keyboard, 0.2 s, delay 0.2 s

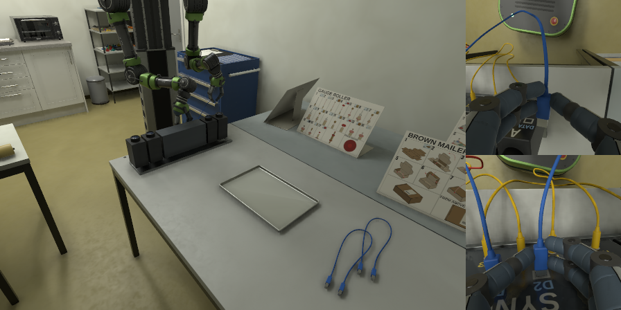R -251 655 1393, 11 99 10, 71 -15 68, 9, tips 0 -17 145, 12 10 146, -12 10 146. L -99 572 1613, -18 98 -10, 83 21 52, 7, tips 0 14 144, 12 -7 146, -12 -12 146. Base. Camera 1479, 1 51 86, 100 -3 0

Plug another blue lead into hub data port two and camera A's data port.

R> d1 f1 s2 x9 L> x7
